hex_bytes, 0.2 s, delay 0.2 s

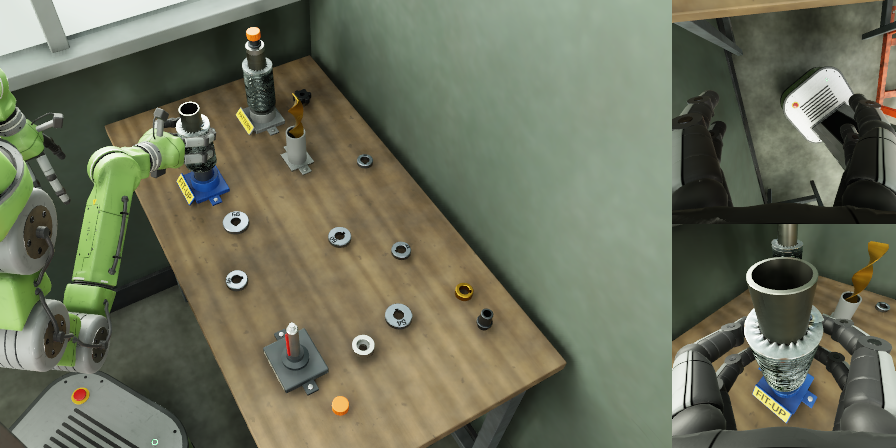R -305 993 1020, 39 43 82, 90 0 -43, 59, tips 19 -37 146, 18 38 146, -18 38 146, -18 -38 146. L -593 1035 935, 22 97 -3, 34 -11 -94, 126, tips 18 74 147, 18 -74 147, -18 -74 147, -18 74 147. Camera 1934, 0 79 62, 100 0 0

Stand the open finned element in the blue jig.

7C97FF817800800800A49800800800800800800800800800800800800800800800800800800000800800800800800800800800800800800800
